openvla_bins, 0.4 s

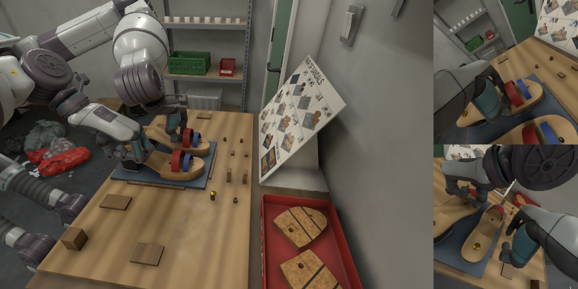R -222 44 555, 1 80 60, 99 9 -13, 9, tips 24 37 134, 26 79 136, 9 54 93. L -120 -24 706, 8 81 58, -15 59 -79, 0, tips 25 -43 133, 27 -72 135, 9 -55 83. Base. Camera 463, 0 -81 -59

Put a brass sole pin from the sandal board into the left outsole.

128 128 128 128 128 128 19 128 128 128 128 128 128 128 128 128 127 129 129 128 128 128 0 128 125 127 128 130 127 128 128 128 128 128 128
